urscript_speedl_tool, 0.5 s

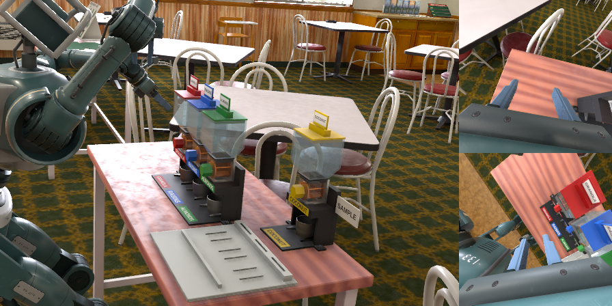R -226 275 1611, -1 98 18, 100 0 5, 30. L -194 481 1948, 65 71 28, 40 0 -92, 69. Base. Camera 667, 3 31 95, 100 -8 0

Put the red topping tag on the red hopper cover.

halt
